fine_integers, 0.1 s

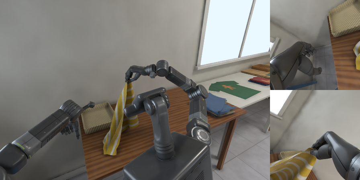R 525 -161 406, 54 35 -77, 64 42 64, 0, tips 16 37 125, 21 51 126, 4 50 127, -13 47 121, -28 49 109. L 522 205 207, 0 0 -100, -99 -17 0, 57, tips 15 -11 124, 21 -83 125, 4 -82 125, -12 -82 122, -28 -85 109. Base. Camera -134 281 701, 73 -55 -41, -62 -79 -5
52547,-16115,40626,12782,23550,8599,0,1616,3714,12514,2121,5080,12580,412,4958,12652,-1261,4701,12115,-2794,4880,10937,52208,20460,20700,-23997,20265,-60,5673,1491,-1074,12386,2096,-8261,12518,379,-8233,12508,-1224,-8227,12193,-2776,-8501,10907,0,0,0

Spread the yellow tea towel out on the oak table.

52320,-18951,43702,12269,23830,8885,0,2182,8218,9819,1810,2462,11161,550,3487,11798,-1262,4695,12116,-2785,4877,10937,52220,20443,20699,-24007,20270,-76,5690,1500,-1104,12386,2103,-8305,12528,378,-8225,12568,-1221,-8246,12195,-2727,-8530,10959,-5,-3,0
